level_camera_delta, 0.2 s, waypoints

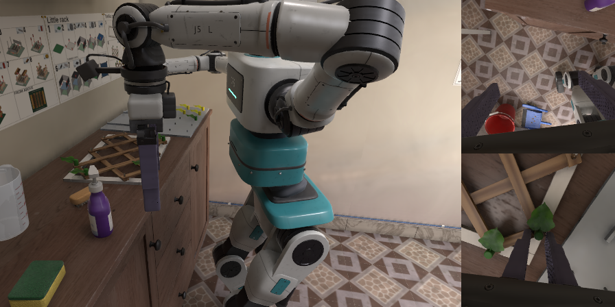R -301 489 1255, 0 100 1, -24 -1 97, 23. L -128 292 499, 0 100 0, -20 0 98, 128. Base. Camera 529, 2 42 91, 100 -4 0

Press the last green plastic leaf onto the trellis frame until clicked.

R500501500500500500500 L500500500 B500500500
